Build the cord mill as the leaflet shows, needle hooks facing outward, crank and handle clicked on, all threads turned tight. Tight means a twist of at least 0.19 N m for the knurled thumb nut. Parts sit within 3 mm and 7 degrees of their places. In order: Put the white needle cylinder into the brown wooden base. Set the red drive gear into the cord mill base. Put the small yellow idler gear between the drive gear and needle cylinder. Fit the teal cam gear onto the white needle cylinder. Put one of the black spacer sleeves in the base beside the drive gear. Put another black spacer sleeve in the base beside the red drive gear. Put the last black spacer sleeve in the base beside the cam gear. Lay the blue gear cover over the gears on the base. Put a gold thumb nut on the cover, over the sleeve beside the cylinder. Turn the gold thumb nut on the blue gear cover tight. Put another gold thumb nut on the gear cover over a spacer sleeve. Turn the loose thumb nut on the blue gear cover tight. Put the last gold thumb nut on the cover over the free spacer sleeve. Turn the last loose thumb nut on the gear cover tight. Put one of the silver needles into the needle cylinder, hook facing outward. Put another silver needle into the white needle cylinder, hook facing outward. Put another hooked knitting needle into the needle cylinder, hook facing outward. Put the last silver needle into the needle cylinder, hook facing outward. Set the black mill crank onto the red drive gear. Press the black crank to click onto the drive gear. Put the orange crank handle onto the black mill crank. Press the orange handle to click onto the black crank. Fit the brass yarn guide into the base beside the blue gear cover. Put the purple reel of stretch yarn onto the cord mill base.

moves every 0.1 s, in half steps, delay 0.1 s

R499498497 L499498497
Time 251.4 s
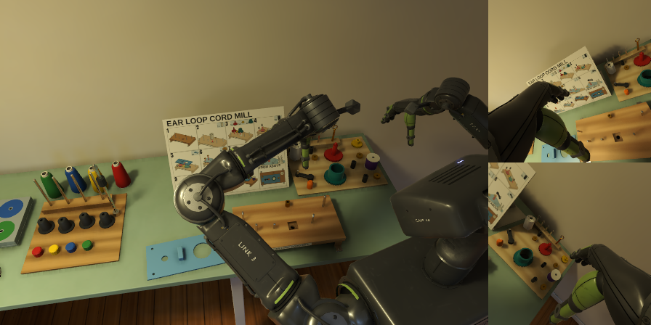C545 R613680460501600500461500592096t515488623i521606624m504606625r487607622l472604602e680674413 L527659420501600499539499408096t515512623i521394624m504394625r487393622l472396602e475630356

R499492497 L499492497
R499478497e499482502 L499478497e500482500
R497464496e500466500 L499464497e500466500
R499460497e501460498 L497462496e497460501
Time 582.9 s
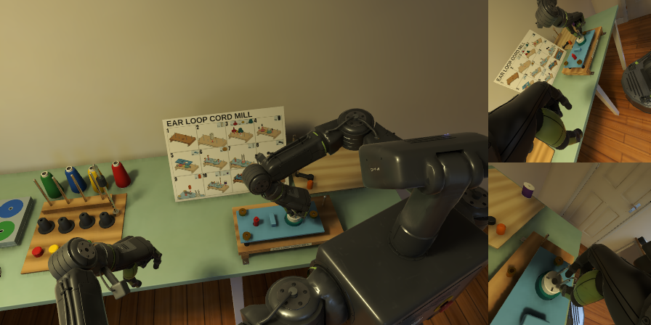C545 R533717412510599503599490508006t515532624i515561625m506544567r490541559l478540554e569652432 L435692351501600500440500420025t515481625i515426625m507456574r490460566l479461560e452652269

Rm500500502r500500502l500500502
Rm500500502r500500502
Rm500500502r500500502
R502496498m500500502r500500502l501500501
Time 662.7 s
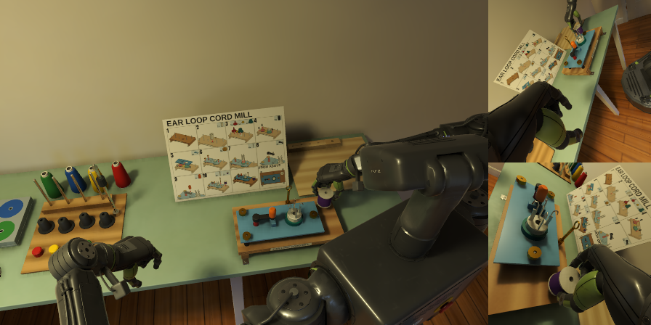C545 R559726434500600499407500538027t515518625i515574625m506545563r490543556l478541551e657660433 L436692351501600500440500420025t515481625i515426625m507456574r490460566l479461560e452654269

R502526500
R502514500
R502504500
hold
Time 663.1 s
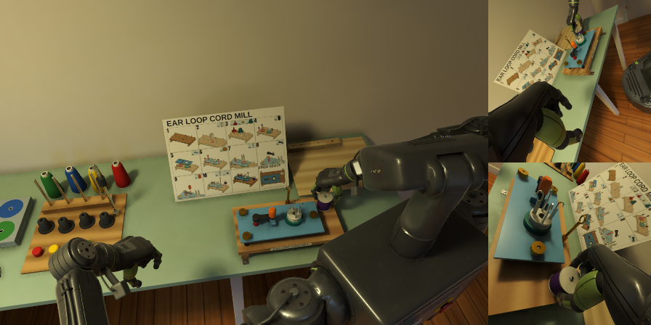C545 R559730434500600499407500538027t515518624i515574625m506545563r490543556l478541551e656662433 L436692351501600500440500420025t515481625i515426625m507456574r490460566l479461560e452654269

hold
Rt501509499i501491499
Rt500501500i500499500
Rt500498500i500502500
Rt500496500i500504500
Rt500492500i500508500m500499503r500499502l500499501
Ri500508500m500499507r500497503l500499504
Rt500496500i500505500m500498507r500499505l500499503
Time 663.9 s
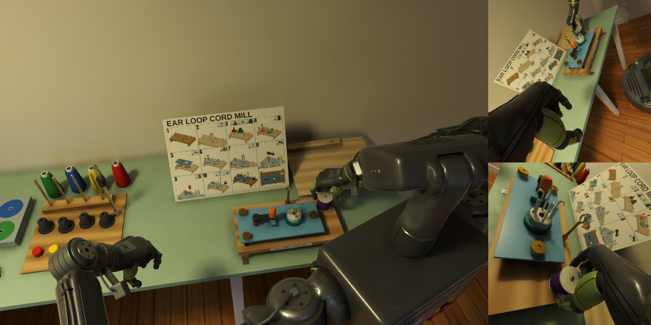C545 R560731434500600499407500538033t515514625i515579625m506545563r490543556l478541551e656662433 L436692351501600500440500420025t515481625i515426625m507456574r490460566l479461560e452654269

Ri500501500m500499507r500499503l501499506
Ri500499500m500500505r500500502l501499504
Rt500501500r500500502l501499504
Rm500501502r500500502l500500502
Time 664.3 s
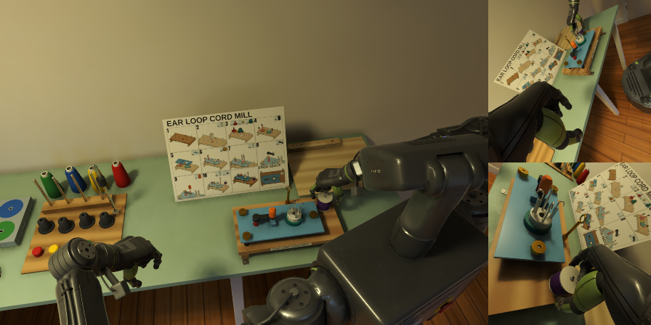C545 R560731434500600499407500538039t515509625i515584625m506543572r490541561l479540557e656662433 L436692351501600500440500420025t515481625i515426625m507456574r490460566l479461560e452654270

Rr500500502
Rr500500502l500500501
R502484500r500500502
R502460500r500500502
R508446501
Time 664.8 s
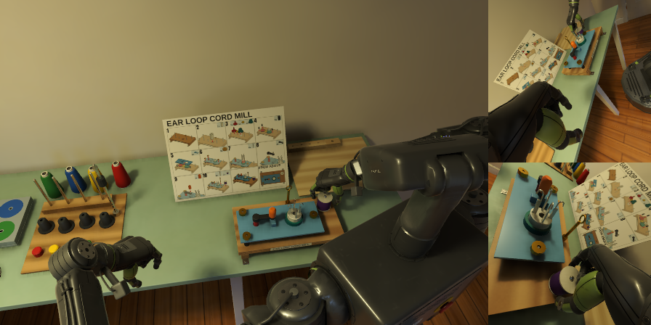C545 R560729434500600499407500538038t515510625i515583625m506544574r490541564l478539559e656662433 L436692351501600500440500420025t515481625i515426625m507456574r490460566l479461560e452654270

R521446507500502500500r500499501
R544448516500506500500t500487500i500513500e545474470
R569448526500512500500t500484500i500516500
R584448532500514500500
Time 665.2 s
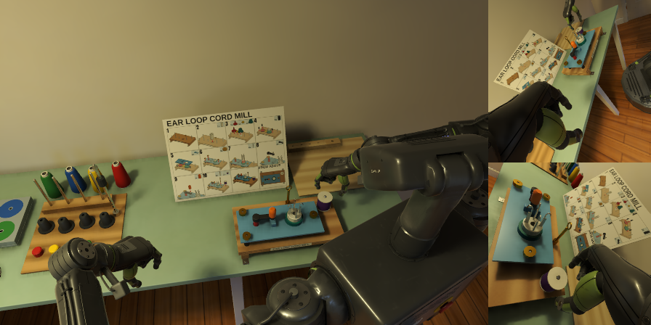C545 R564718436500600500408500540042t514508625i515586626m506544574r490540566l478539560e662657429 L435692351501600500440500420025t515481625i515426625m507456574r490460566l479461560e452653269

R590448533498514500500
R590448535498514500500
R590450535500514500500t501500500
R590450537500514498500
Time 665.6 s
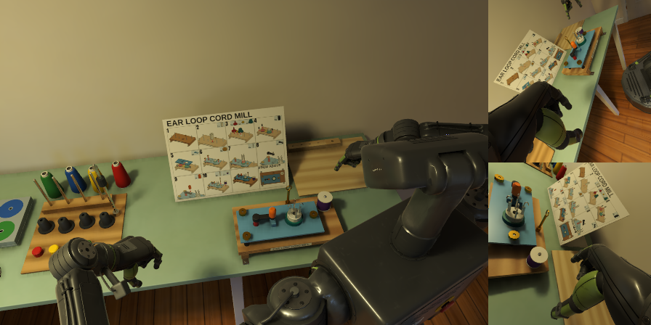C545 R582707443499600499413500549062t514494625i515599625m506544574r490540566l478539560e678656413 L436692351501600500440500420025t515481625i515426625m507456574r490460566l479461560e452653269

R588450535500514498500
R578464531500512500500e523516449
R561486525500510500500
R538502515
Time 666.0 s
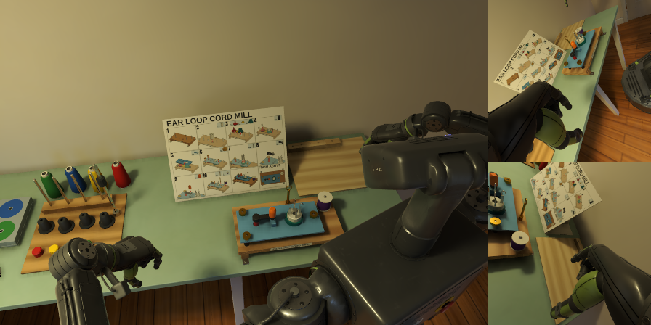C545 R601697451499600500419499558062t515495625i515599625m506544574r490540566l478539560e686658399 L436692351501600500440500420025t515481625i515426625m507456574r490460566l479461560e452653269

R517502508
hold
R500500502
hold
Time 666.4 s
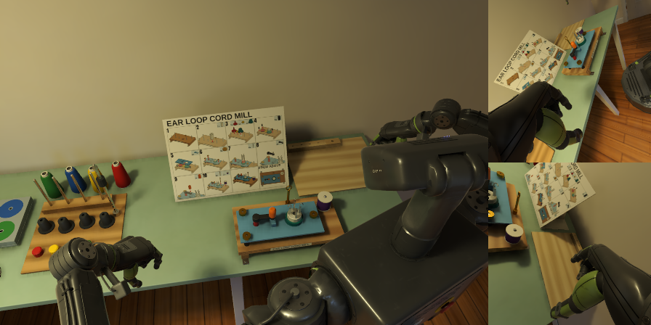C545 R606697453499600500420500560062t515495625i515599625m506544574r490540566l478539560e687659396 L436692351500600500440500420025t515481625i515426625m507456574r490460566l479461560e452653269

hold
hold
hold
hold
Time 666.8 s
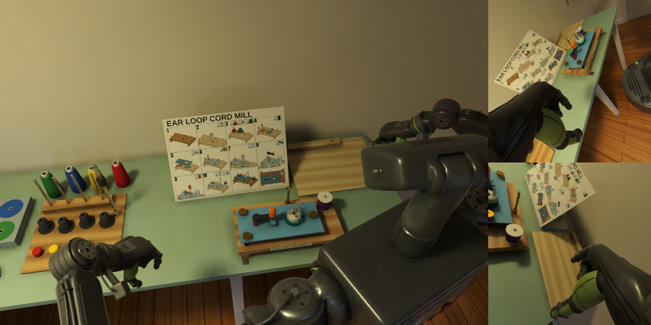C545 R606698453499600500420500560062t515495625i515599625m506544574r490540566l478539560e687659397 L436692351500600500440500420025t515481625i515426625m507456574r490460566l479461560e452653269

hold
hold
hold
hold
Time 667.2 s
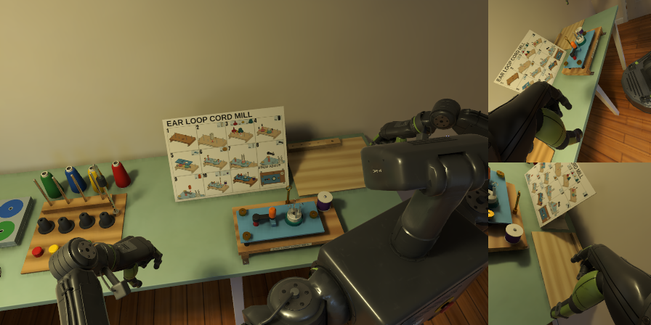C545 R606698453500600500420500560062t515495625i515599625m506544574r490540566l478539560e687659397 L436692351500600500440500420025t515481625i515426625m507456574r490460566l479461560e452653269

done
